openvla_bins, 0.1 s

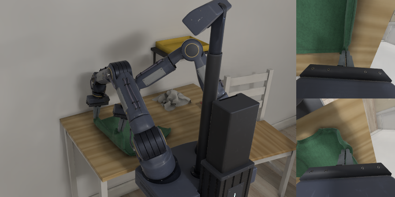R -131 146 1588, -27 87 41, -95 -16 -28, 3. L -284 94 1806, -16 89 44, -84 10 -53, 2. Base. Camera 985, 2 -88 -47

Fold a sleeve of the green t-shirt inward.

134 126 130 126 132 134 0 131 127 129 125 126 132 0 128 128 128
